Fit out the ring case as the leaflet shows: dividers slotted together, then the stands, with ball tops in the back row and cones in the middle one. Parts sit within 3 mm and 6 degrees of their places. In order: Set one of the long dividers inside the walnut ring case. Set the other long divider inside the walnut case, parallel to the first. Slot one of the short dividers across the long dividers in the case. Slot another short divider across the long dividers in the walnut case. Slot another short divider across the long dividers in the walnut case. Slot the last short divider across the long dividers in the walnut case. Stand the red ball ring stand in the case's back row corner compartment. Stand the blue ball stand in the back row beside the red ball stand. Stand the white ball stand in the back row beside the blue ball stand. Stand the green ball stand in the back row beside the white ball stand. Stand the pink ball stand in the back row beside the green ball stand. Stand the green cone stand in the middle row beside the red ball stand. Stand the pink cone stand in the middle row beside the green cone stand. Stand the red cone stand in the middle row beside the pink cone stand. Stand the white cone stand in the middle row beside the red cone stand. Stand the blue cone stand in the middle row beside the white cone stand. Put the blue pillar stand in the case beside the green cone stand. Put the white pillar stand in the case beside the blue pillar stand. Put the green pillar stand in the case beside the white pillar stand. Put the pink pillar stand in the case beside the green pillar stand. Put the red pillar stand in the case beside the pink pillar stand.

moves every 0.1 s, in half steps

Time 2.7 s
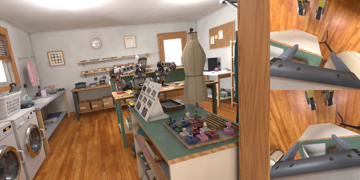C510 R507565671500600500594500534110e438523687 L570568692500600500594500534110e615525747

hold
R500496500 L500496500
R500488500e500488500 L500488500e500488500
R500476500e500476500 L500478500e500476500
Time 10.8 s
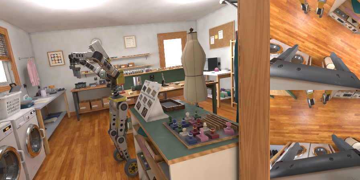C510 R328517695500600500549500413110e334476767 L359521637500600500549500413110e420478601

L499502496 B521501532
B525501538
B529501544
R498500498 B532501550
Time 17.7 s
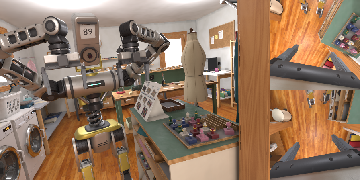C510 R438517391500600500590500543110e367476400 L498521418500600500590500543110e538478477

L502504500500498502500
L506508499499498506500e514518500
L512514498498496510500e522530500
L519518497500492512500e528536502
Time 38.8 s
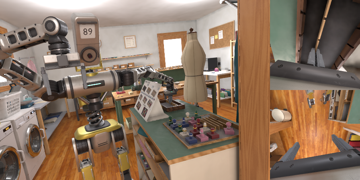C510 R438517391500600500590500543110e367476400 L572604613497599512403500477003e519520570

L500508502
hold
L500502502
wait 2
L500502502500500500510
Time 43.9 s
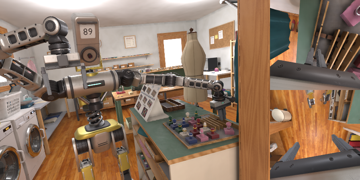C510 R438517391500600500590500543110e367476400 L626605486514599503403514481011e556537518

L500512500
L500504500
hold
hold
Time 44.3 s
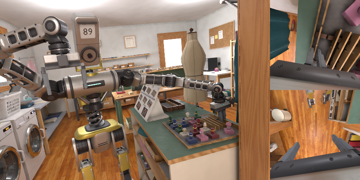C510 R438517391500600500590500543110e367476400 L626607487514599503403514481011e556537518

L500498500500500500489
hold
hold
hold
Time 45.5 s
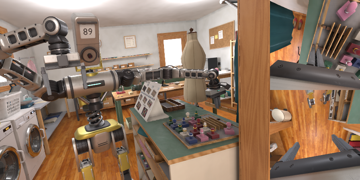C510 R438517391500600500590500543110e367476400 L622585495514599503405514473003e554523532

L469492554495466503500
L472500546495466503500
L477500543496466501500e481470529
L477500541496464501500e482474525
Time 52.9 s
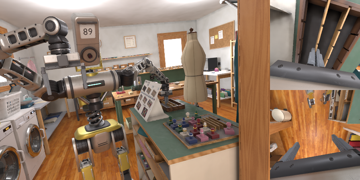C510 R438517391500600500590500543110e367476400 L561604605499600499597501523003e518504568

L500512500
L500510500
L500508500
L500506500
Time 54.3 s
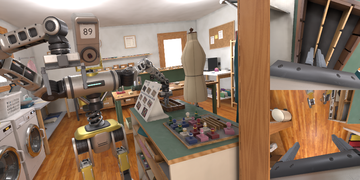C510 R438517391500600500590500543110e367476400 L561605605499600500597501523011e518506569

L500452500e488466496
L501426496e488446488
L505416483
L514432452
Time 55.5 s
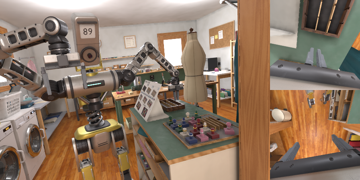C510 R438517391500600500590500543110e367476400 L575585558500600500598500521011e525478549

L530500400e531490458
L530500401
L530500401
L530502400498502500500
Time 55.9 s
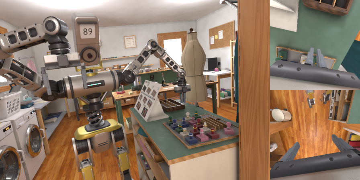C510 R438517391500600500590500543110e367476400 L582585536499600500598501521011e532476539

L532500400
L532500402
L530500401
L530500401500502500500e527512458
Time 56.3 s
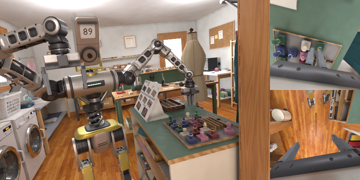C510 R438517391500600500590500543110e367476400 L588585514499600500598501520011e539477528

L530500401e527516458
L530500401e527518456
L530500401
L530508403
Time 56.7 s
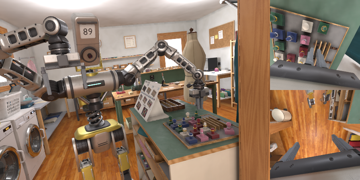C510 R438517391500600500590500543110e367476400 L595585492499600500598500520011e546482517

L525516417
L516526448
L505528479
L501516494
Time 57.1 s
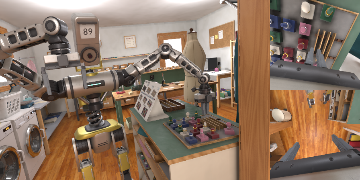C510 R438517391500600500590500543110e367476400 L598591482499600500598501520011e550488509

hold
hold
L500500500
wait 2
L502518502
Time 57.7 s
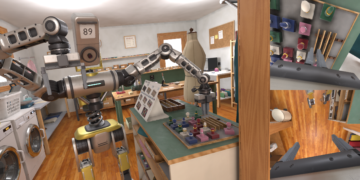C510 R438517391500600500590500543110e367476400 L598591482500600500598500520011e551488509

L503538505
L504558503
L500566502
L500552502
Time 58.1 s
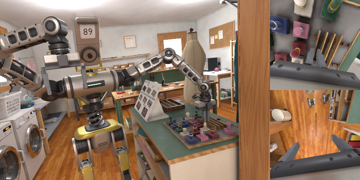C510 R438517391500600500590500543110e367476400 L598604483499600500598501520011e554496508

L500530500
L500514500
hold
hold
hold
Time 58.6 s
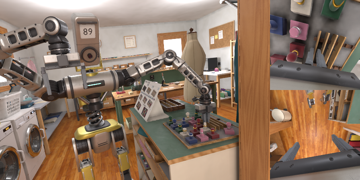C510 R438517391500600500590500543110e367476400 L598606483500600500598500520011e555499507

L500500500500500500489
hold
hold
L500500500
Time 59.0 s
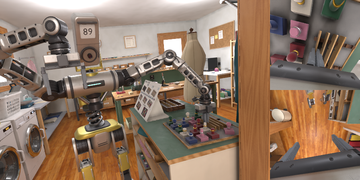C510 R438517391500600500590500543110e367476400 L598606483500600500598500520003e555499507

L500488500
L500470500
L500446500
L497422506
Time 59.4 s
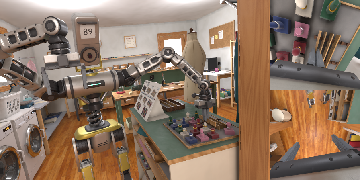C510 R438517391500600500590500543110e367476400 L598597483500600500598500520003e553494508

L494416527500504500500
L487432557500508500500
L481456578500516500500
L480480586500526500500
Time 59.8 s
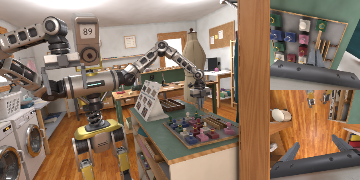C510 R438517391500600500590500543110e367476400 L595584496501600499599499510003e546482518

L480494586500532500500
L481500582500536502500
L481502578500536502500
L481504578500534500500
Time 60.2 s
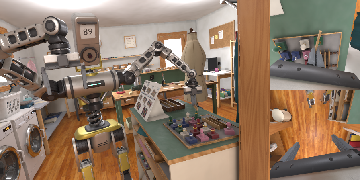C510 R438517391500600500590500543110e367476400 L591584514499600498599500483003e541481531

L481502578500534500500
L481500578500536500500
L481500578500536500500
L481502578500536502500
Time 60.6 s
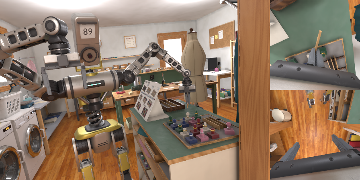C510 R438517391500600500590500543110e367476400 L587585532499600497590500457003e535481541

L483502578500536502500
L483500578498536500500e470514546
L481500580498534500500e470516546
L481502580500534500500e474516538
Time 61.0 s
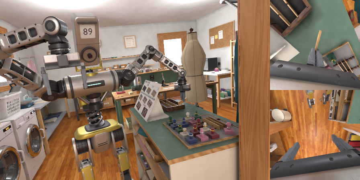C510 R437517391500600500590500543110e367476400 L583585550497600496576499435003e529484551

L481502578500536502500
L481500578500536502500
L481500578500536500500
L481502578500536500500
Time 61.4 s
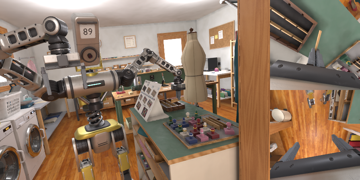C510 R438517391500600500590500543110e367476400 L579585567496600496555499416003e523488558

L481502578500534502500
L481500578502534502500
L481502584502534502500
L477504592500532502500
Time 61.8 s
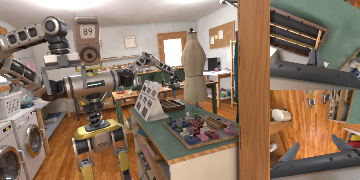C510 R438517391500600500590500543110e367476400 L575586585493600498532500405003e520494564

L480516590500524500500
L481532584500514500500
L486540561
L495538530
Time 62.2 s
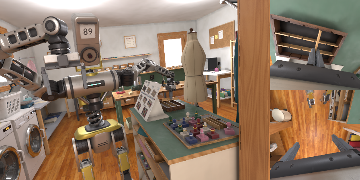C510 R438517391500600500590500543110e367476400 L571593601493600497523499403003e519505568

L499528508
L500514500
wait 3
L500500500
hold
hold
L500502500
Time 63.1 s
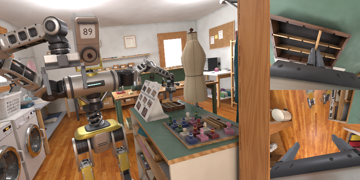C510 R438517391500600500590500543110e367476400 L571595601493600498523500403003e520508568

L500506498
L500508498
L500510500
L500510502
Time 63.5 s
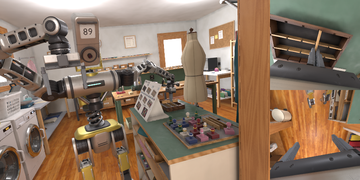C510 R438517391500600500590500543110e367476400 L571597601493600498523500403003e520509568

L502510500
L504510501
L502510500
L500510500500500498500
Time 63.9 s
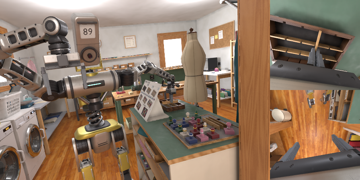C510 R438517391500600500590500543110e367476400 L571599601493600498523500403003e521511568

L500510500503500496500
L500512500503500492500e484500510
L500512500501500492500
L500510498501500492500
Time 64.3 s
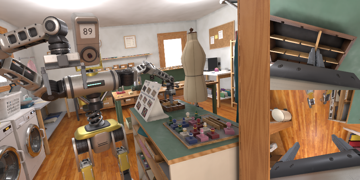C510 R438517391500600500590500543110e367476400 L571602601498600499523500403003e518511570

L498510500501500494500
L500510500
L500512500
L500512500
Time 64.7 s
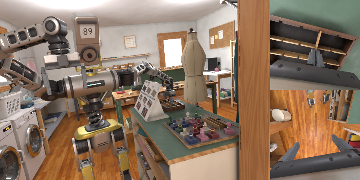C510 R438517391500600500590500543110e367476400 L571604601500600500523500403003e517512570

L500510500
L500506500
L500504500
hold
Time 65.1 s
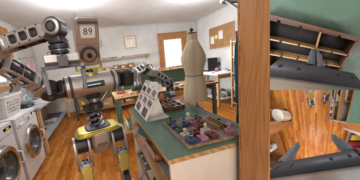C510 R437517391500600500590500543110e367476400 L571605601500600500523500403003e518513570

hold
L500500500500500500500
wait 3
L500500500500500500510
L500500500500500500508
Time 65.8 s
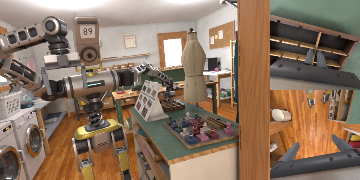C510 R438517391500600500590500543110e367476400 L571605601500600500523500403013e518513570

hold
hold
L500496500
L500478500
L500456500
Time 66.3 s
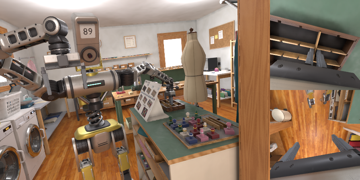C510 R438517391500600500590500543110e367476400 L571603601500600500523500403011e518511570

L501430496
L505416485500498500500
L517430454500490500500
L530456424498482500500
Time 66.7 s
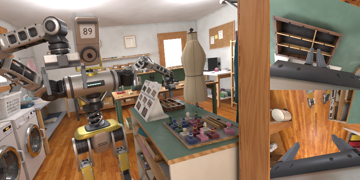C510 R437517391500600500590500543110e367476400 L573587597500600500526500403011e516499568

L534482412498472500500
L534496414500466500500
L534500416500464500500
L534500416500464500500e529482470
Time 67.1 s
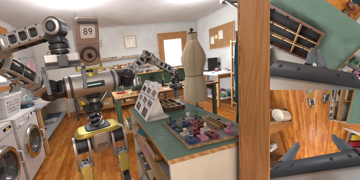C510 R438517391500600500590500543110e367476400 L580585578500600500548500412011e522490561

L532500416498464500500e531486471
L531500418498464500500e534484465
L531500418500464500500e534488463
L531500418500464500500
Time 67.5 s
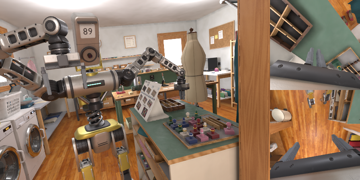C510 R438517391500600500590500543110e367476400 L587585559500600500571500429011e529487553

L533500418498462500500
L531500418498462500500
L531500418500464500500
L531500418500464500500
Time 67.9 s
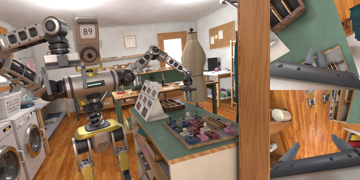C510 R438517391500600500590500543110e367476400 L594585541500600500588500452011e537486544

L533500418498464500500
L533500418498464500500
L531500418500464500500e530516466
L531500418500464500500
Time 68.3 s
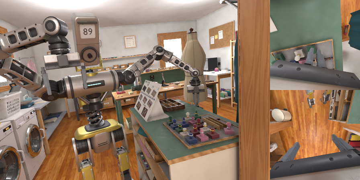C510 R438517391500600500590500543110e367476400 L601585522500600500598500478011e543489535

L531500418500464500500
L533500418500464500500
L534500414498464500500
L534500412498468498500
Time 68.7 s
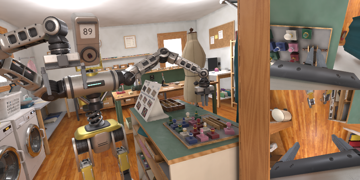C510 R438517391500600500590500543110e367476400 L608585504499600500600501506011e550494526

L534504414500476498500
L531510420500484500500
L521522445498492500500
L511532471
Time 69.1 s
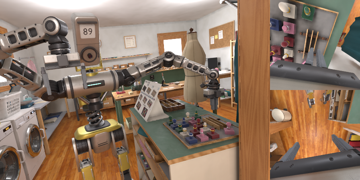C510 R438517391500600500590500543110e367476400 L614588488500600501598500519011e555502515

L504524488498500500500
hold
L500500498
hold
hold
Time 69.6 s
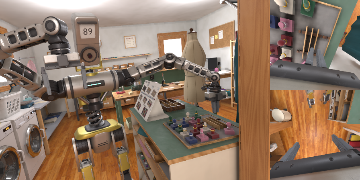C510 R438517391500600500590500543110e367476400 L615591486500600500598500519011e556504513

L500520500
L500540500
L500556500
L500564498
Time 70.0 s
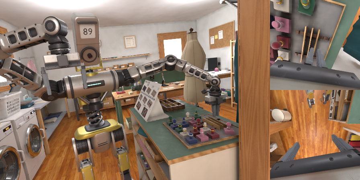C510 R438517391500600500590500543110e367476400 L615598486500600500598500519011e557508511

L500552500
L500530500
L500512498
hold
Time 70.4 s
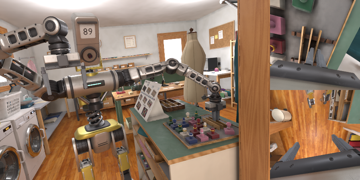C510 R438517391500600500590500543110e367476400 L615606486500600500598500519011e558513508

L500500500
hold
L500500502500500500489
hold
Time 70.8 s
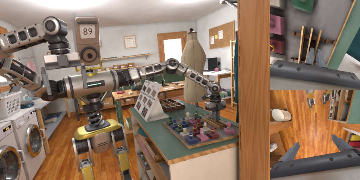C510 R438517391500600500590500543110e367476400 L615606486500600500598500519003e558513508

hold
hold
L500496500
L500480498
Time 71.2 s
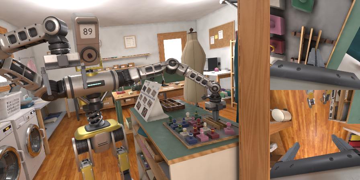C510 R438517391500600500590500543110e367476400 L615606486500600500598500519003e558512508

L500458500
L497430506
L494414515
L486428534500506500500e479446543
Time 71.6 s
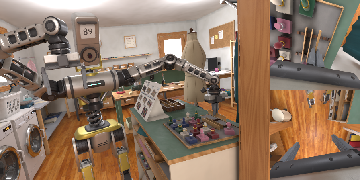C510 R438517391500600500590500543110e367476400 L614592487500600500598500519003e556504514

L477450555500514500500e475442541
L473468569500520500500e472446538
L472482576500528500500e473462542
L470496576500534502500
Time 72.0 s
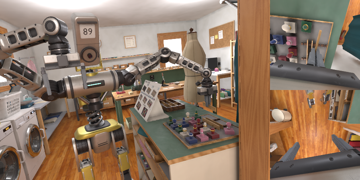C510 R437518391500600500590500543110e367476400 L609584502501600499600499504003e550493524

L470500574500536502500
L470502574500536500500
L470502572498536500500
L471502570500538502500
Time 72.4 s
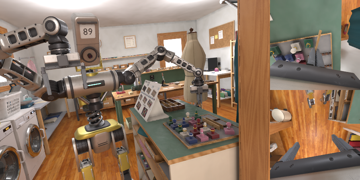C510 R438517391500600500590500543110e367476400 L602584518500600497597500476003e544489534

L473502571500538502500
L470502572500536500500
L470500572500536500500
L470500572500538502500
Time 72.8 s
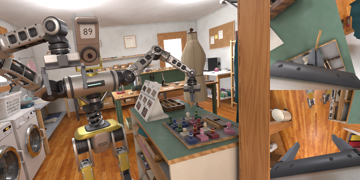C510 R438517391500600500590500543110e367476400 L596585534499600497586500449003e539487542

L470502572498538502500
L472502573498536502500
L470500572500536502500
L470500572500538500500
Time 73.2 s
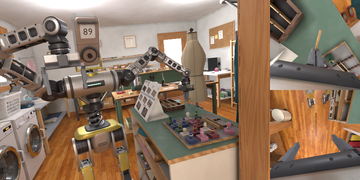C510 R438517391500600500590500543110e367476400 L589585550496600496568500427003e533488549

L471502570500538500500
L471502570500538502500
L472500573500536502500
L470502576500536502500
